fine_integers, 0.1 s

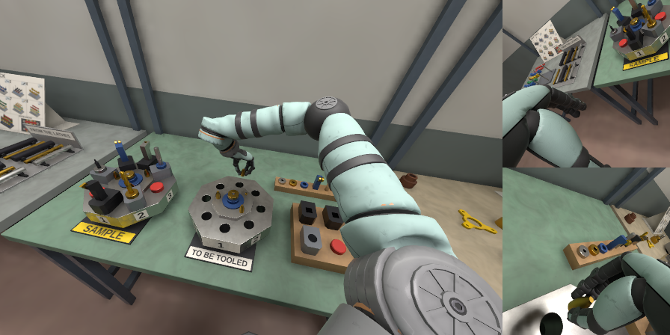R 528 -329 977, 1 0 -100, -32 -95 -1, 8, tips 12 28 104, 20 49 106, 5 50 105. L 270 330 1201, 0 0 -100, -100 0 0, 81, tips 13 10 103, 18 -89 104, 3 -90 105. Base. Head -36 31. Camera 140 -52 1368, 62 -50 -61, -58 -81 8
52836,-32919,97656,-30959,5101,-186,849,1218,2836,10427,1985,4880,10596,472,5010,10512,26971,32976,120122,22208,-22195,-39,8060,1273,1031,10332,1783,-8902,10426,342,-8951,10525,0,0,0,-6228,5429

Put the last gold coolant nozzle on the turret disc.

49111,-31324,97834,-30231,8670,6,0,1421,3932,10144,1883,4216,10360,510,4600,10334,26980,32964,120127,22206,-22192,-30,8060,1270,1030,10332,1784,-8902,10427,342,-8951,10525,-8,7,0,-6226,5430
